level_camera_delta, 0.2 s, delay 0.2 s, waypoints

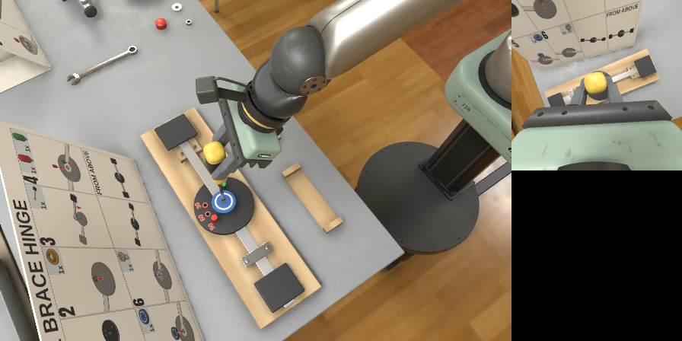R -55 581 290, -50 85 -15, -27 1 96, 33. Camera 791, 0 90 43, 100 -1 0

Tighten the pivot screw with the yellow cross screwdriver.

R501504500501534499490
